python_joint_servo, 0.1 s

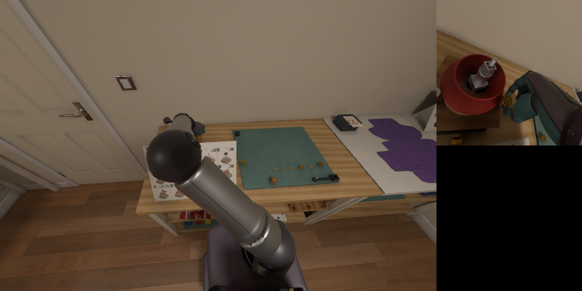R joints -59 46 -43 87 0 32 55, 604 234 157, 1 0 -100, 93 -37 0, 11, tips 12 28 124, 17 64 125, 7 45 69, -10 41 62, -22 41 56. Torso joints 727. Base. Camera 20 150 759, 65 -5 -76, -8 -100 0
arm.servo_j([-1.034, 0.799, -0.747, 1.521, -0.007, 0.553, 0.961])
arm.gripper.move(0.011)
arm.move_thumb(0.012, 0.028, 0.124)
arm.move_index(0.017, 0.064, 0.125)
arm.move_middle(0.007, 0.045, 0.069)
arm.move_ring(-0.010, 0.041, 0.062)
arm.move_little(-0.022, 0.041, 0.056)
torso.move(0.727)
base.move(0.000, 0.000, 0.000)

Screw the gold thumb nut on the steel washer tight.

arm.servo_j([-1.035, 0.798, -0.747, 1.520, -0.007, 0.556, 0.962])
arm.gripper.move(0.010)
arm.move_thumb(0.017, 0.027, 0.124)
arm.move_index(0.015, 0.066, 0.125)
arm.move_little(-0.021, 0.041, 0.056)
